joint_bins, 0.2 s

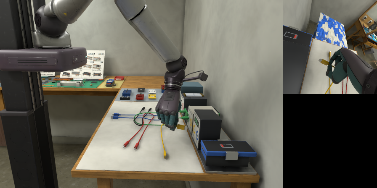R joints 37 75 41 87 96 -70 -22, 533 -160 68, 11 10 -99, -40 -91 -14, 0, tips 18 38 106, 19 53 108, 7 45 63, -10 42 56, -22 41 51. Torso joints 850. Base. Camera 439 -809 377, -3 96 -27, 100 3 0

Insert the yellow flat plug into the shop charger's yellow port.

155 126 143 145 132 159 108 0 128 128 128 128 128 128 128 128 128 128 128 128 128 128 128 128 128 128 128
